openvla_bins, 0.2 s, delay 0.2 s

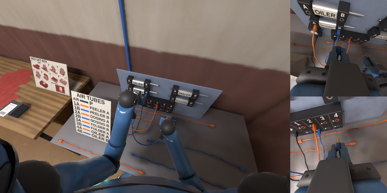R 157 158 783, 20 0 98, 95 24 -19, 16. L -30 12 693, 19 0 98, 95 24 -19, 16. Base. Camera 1638, 0 -62 -78

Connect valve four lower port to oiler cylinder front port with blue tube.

131 133 158 128 128 128 0 133 121 141 128 128 128 1 128 128 128
